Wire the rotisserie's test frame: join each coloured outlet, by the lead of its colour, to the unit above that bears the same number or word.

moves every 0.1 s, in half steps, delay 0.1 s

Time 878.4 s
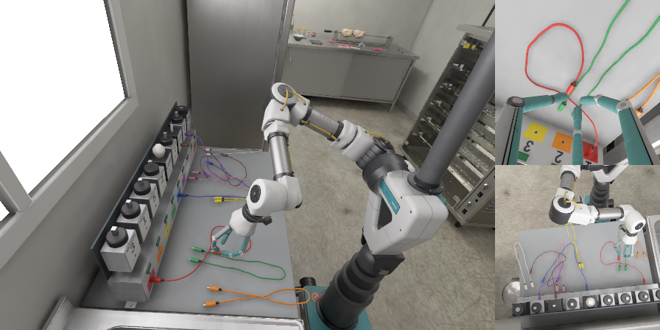C538 R492682369462592504483498402019t500474699i509506699m491506699e533587452

hold
R502498498
hold
R506502499
R523522509500498500500
R542546517500494500500
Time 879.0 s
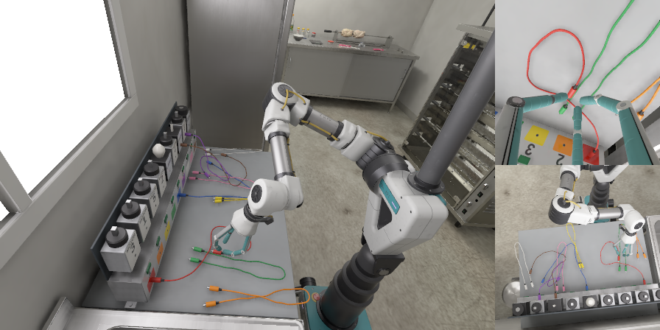C538 R493683370463593505482498402019t500474699i509506699m491506699e533587452

R540556518
R525552507
R508538501e494518499
R501526494e493516493
R493514489e494506487
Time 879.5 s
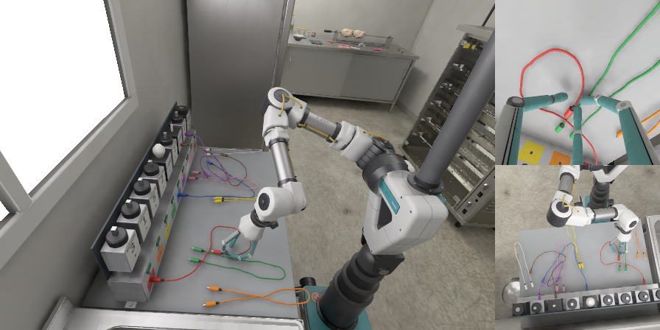C538 R499693372463593504485498401019t500474699i509506699m491506699e532593455

R484506484e492512483
R468504485i503502502e495508489
R461504490i503503502
R469504495t500500501
R484504498
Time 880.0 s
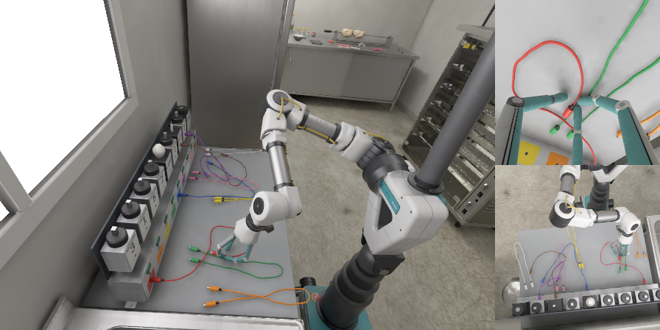C538 R495695370463593504485498401017t500474699i507503698m491506699e531594452

Ri504505502
R498504500t500499500i504504502
Ri503503502
Rt500498500
R496502496
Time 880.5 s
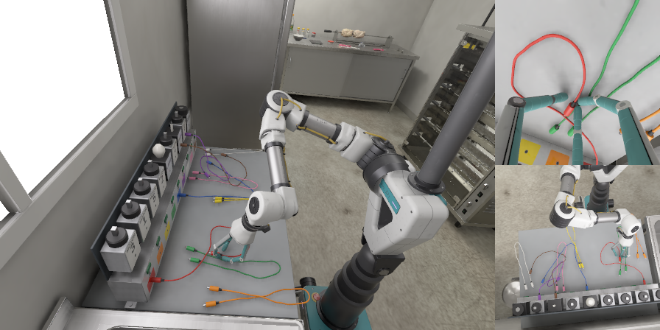C538 R493695370463593504485498401017t500474699i507504698m491506699e531594452

R493500493i504504502
R491502491
R491504491t500501500
R495504493i503503502
Rt500502500
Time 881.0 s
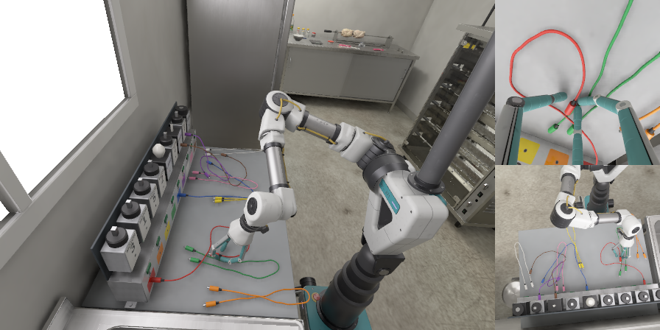C538 R491695369463593504485498401018t500472700i507504698m491506699e530594451

R500504496t500502500i503504502
Rt500502500i503504502
Ri503503502
Ri503502502
R500502496t500500501
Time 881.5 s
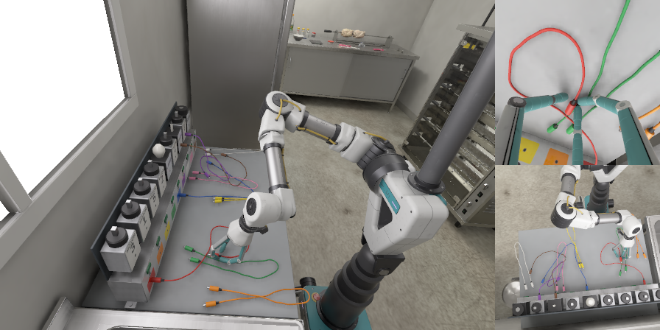C538 R491695369463593504485498401017t500474699i507504698m491506699e530595450

R499500494t500499500
R499502492t500498500
R497504490
R499504492
hold
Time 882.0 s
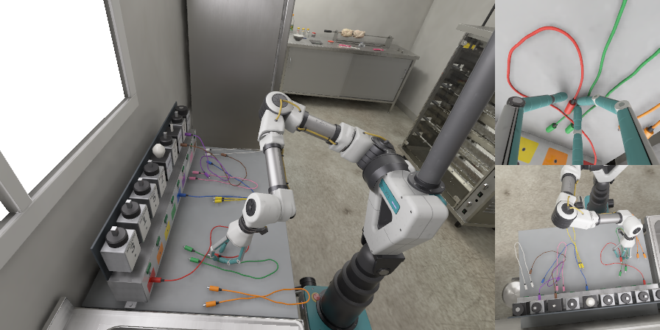C538 R491695368463593504485498401017t500472700i507502698m491506699e530595449

Rt500502499
Rt500504499
Rt500505499
Rt500501501i500502502m502499501
Rt500503501i499501502m503498500
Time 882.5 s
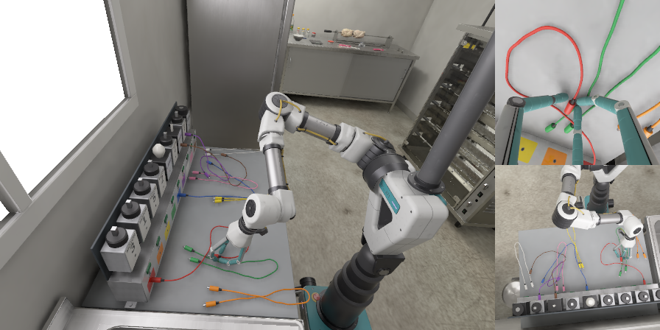C538 R491695367463593504485498401015t500475699i506502698m491506699e530595449

Rt500503501i499501502m504497500
R500504498t500505500i498500501m505497500
Rt500505500i497499501m505497500
Rt500505500i496499501m506497500
Rt500501500i496499500m507497499
